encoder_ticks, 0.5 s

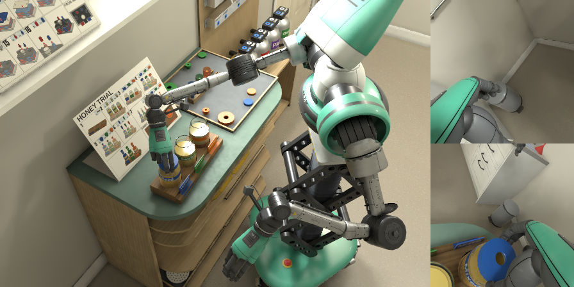R joints 74 -8 -44 24 -105 81 101, 578 56 945, 1 0 -100, -18 98 0, 67, tips 15 7 124, 24 89 125, 6 88 125, -10 40 66, -22 39 60. L joints -24 40 34 133 29 -87 38, 350 455 969, -1 1 -100, -82 -57 0, 96, tips 15 12 123, 21 -106 124, 4 -106 125, -12 -107 122, -28 -104 102. Torso joints 319. Base. Camera 448 1001 2083, -3 -67 -74, -100 5 -1
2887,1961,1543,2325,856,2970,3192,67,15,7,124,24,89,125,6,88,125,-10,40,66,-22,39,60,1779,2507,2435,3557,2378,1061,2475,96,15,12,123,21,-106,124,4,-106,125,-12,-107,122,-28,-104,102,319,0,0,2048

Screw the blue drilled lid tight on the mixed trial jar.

2841,2046,1457,2499,902,2907,3358,50,17,36,121,23,70,124,6,72,122,-10,40,61,-20,39,55,1781,2509,2436,3559,2380,1057,2476,96,15,12,123,21,-106,124,4,-106,125,-12,-107,122,-28,-104,102,318,0,0,2048
